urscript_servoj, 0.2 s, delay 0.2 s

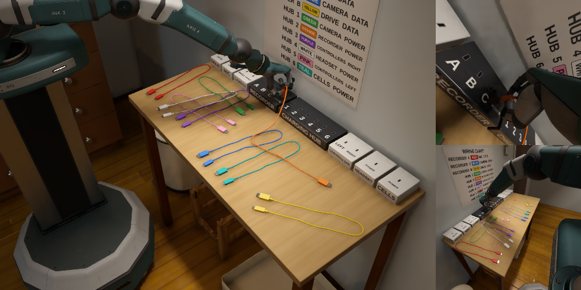R joints -65 83 46 4 -29, 401 710 49, 36 8 -93, 5 99 11, 1, tips 15 36 106, 18 59 108, 7 45 62. Torso joints 699. Base. Camera 1234 -83 897, -62 39 -68, 57 82 -5
servoj([-1.1267, 1.4441, 0.8024, 0.0677, -0.5000])
rq_move(252)
set_thumb([0.015, 0.036, 0.106])
set_index([0.018, 0.059, 0.108])
set_middle([0.007, 0.045, 0.062])
set_torso([0.699])
set_base([0.000, 0.000, 0.0000])

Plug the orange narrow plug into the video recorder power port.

servoj([-1.1284, 1.4699, 0.7869, 0.0664, -0.5013])
rq_move(255)
set_thumb([0.019, 0.052, 0.096])
set_index([0.022, 0.042, 0.097])
set_middle([0.006, 0.045, 0.063])
